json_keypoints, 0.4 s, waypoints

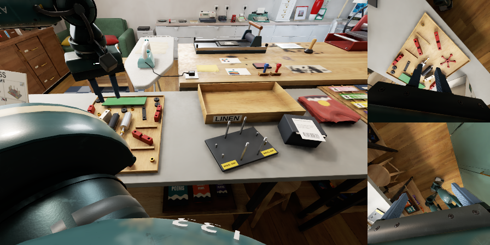R 319 -362 1093, -2 0 -100, -85 -53 1, 110. L 234 459 1096, 5 12 -99, -95 32 0, 32. Base. Head 41 42. Camera 92 55 1330, 56 49 -67, 66 -75 0
{"right": {"points": [320.4, -361.3, 1213.2, 373.8, -327.4, 1092.3, 263.3, -395.9, 1094.2]}, "left": {"points": [228.6, 444.7, 1214.9, 209.5, 467.5, 1095.8, 258.5, 451.0, 1096.0]}, "base": [0.0, 0.0, 0.000], "head": [0.721, 0.735]}

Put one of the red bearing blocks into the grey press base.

{"right": {"points": [320.3, -361.2, 1213.3, 373.7, -327.4, 1092.4, 263.3, -395.9, 1094.3]}, "left": {"points": [193.9, 466.9, 1085.8, 167.2, 471.7, 966.0, 218.6, 477.5, 966.0]}, "base": [0.0, -0.2, 0.000]}
